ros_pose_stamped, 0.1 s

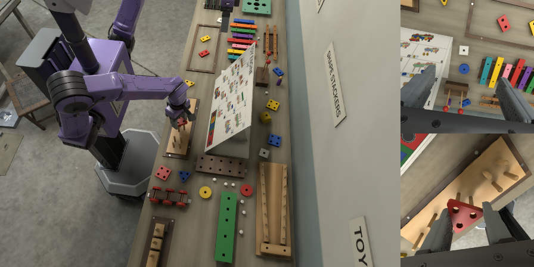R 392 -76 94, -1 -1 -100, -52 -85 1, 47. L 530 320 303, 0 0 -100, 0 100 0, 94. Base. Camera 551 -605 950, -6 49 -87, 99 14 1
right_pose: {position: {x: 0.3918, y: -0.0758, z: 0.0940}, orientation: {x: 0.963, y: -0.270, z: -0.003, w: 0.005}}
right_gripper: {position: 0.0465}
left_pose: {position: {x: 0.5300, y: 0.3204, z: 0.3029}, orientation: {x: 0.000, y: 1.000, z: 0.000, w: 0.000}}
left_gripper: {position: 0.0940}
base: {forward: 0.0000, left: 0.0000, turn_left: 0.000}

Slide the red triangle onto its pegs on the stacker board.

right_pose: {position: {x: 0.3913, y: -0.0730, z: 0.0876}, orientation: {x: 0.965, y: -0.263, z: -0.004, w: 0.002}}
right_gripper: {position: 0.0366}
